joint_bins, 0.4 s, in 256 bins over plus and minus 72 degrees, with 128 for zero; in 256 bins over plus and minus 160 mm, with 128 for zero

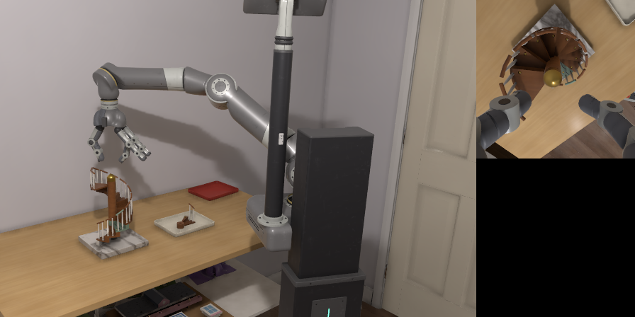R joints -43 51 36 47 -61 107 145, 434 597 343, -1 -1 -100, -35 -94 1, 52, tips 0 -39 176, 30 123 159, 0 36 178, -30 123 158. Torso joints 793. Base. Camera -1366 643 873, 92 -26 -29, -26 -96 4

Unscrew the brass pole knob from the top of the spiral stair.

128 128 128 128 128 127 129 76 128 132 128 128 128 128 128 124 128 128 128 128 128 128 128 128
